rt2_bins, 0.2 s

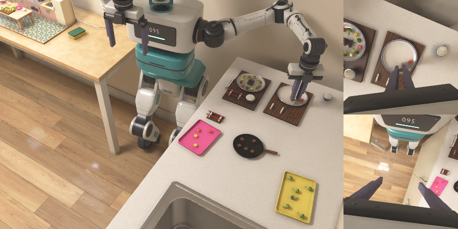R 373 4 278, 0 0 -100, 0 100 0, 128. L 129 644 42, 0 0 -100, -36 93 0, 13. Base. Camera 1239 559 991, -63 -27 -73, -40 92 0

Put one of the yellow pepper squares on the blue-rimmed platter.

0 128 128 128 128 128 128 0 127 128 122 128 128 128 231 128 128 128
